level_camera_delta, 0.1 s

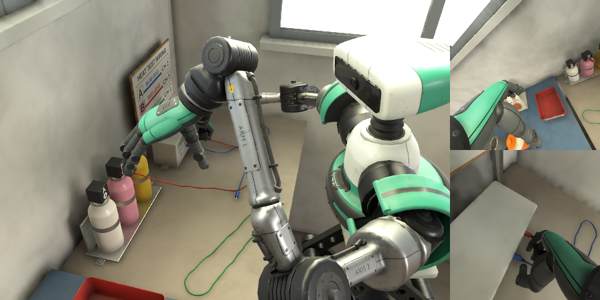R -123 947 1287, -28 91 -31, 26 38 89, 16, tips 17 26 106, 17 71 107, 7 43 72, -10 41 62, -22 40 55. L -96 421 524, 0 100 0, 100 0 -5, 96, tips 15 12 123, 21 -106 124, 4 -106 125, -13 -107 122, -28 -104 102. Base. Camera 989, 0 60 80, 100 0 0

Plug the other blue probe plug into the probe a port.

R535478488502488502499t501500500i500497500m500501502r500500504l500499504 L501500500500500500500 B500500500
